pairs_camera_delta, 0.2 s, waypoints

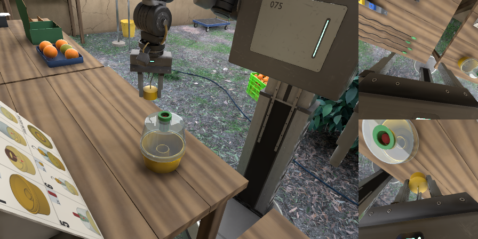R -86 -79 722, -9 83 56, -99 -4 -11, 42. L 237 69 262, -9 83 56, -74 -43 52, 110. Base. Camera 1340, 9 -83 -56

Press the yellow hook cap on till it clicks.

R: position x=+24 y=+15 z=-47 rotation rx=-0.2 ry=+0.0 rz=-0.1 grip=-9 | L: position x=+0 y=+0 z=+0 rotation rx=+0.0 ry=+0.0 rz=+0.0
